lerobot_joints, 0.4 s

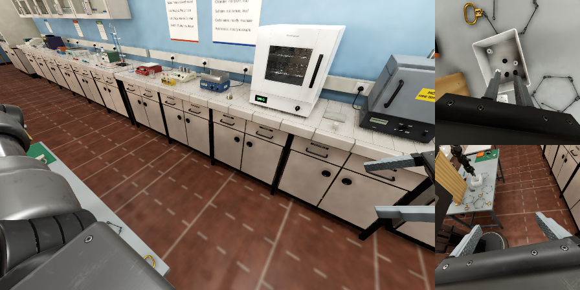R joints 89 44 -58 114 -65 30 -99, 467 -105 527, -8 80 -59, 99 10 1, 110. L joints -45 104 -77 88 29 -2 -19, -7 792 143, -4 24 -97, 87 -47 -15, 28. Torso joints 832. Base. Camera 123 46 791, 67 43 -61, 54 -84 0
{"right_j1.pos": 88.7, "right_j2.pos": 44.4, "right_j3.pos": -57.7, "right_j4.pos": 113.6, "right_j5.pos": -65.2, "right_j6.pos": 30.3, "right_j7.pos": -99.2, "right_grip.pos": 100, "left_j1.pos": -45.1, "left_j2.pos": 103.6, "left_j3.pos": -77.2, "left_j4.pos": 88.1, "left_j5.pos": 28.6, "left_j6.pos": -2.2, "left_j7.pos": -18.7, "left_grip.pos": 26, "t1.pos": 831.8, "forward.pos": 0.0, "left.pos": 0.0, "turn_left.pos": 0.0}

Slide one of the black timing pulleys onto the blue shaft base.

{"right_j1.pos": 88.7, "right_j2.pos": 44.5, "right_j3.pos": -57.7, "right_j4.pos": 113.6, "right_j5.pos": -65.2, "right_j6.pos": 30.3, "right_j7.pos": -99.3, "right_grip.pos": 100, "left_j1.pos": -42.7, "left_j2.pos": 91.0, "left_j3.pos": -76.4, "left_j4.pos": 59.5, "left_j5.pos": 32.8, "left_j6.pos": 26.3, "left_j7.pos": -12.4, "left_grip.pos": 26, "t1.pos": 831.7, "forward.pos": 0.0, "left.pos": 0.0, "turn_left.pos": 0.0}
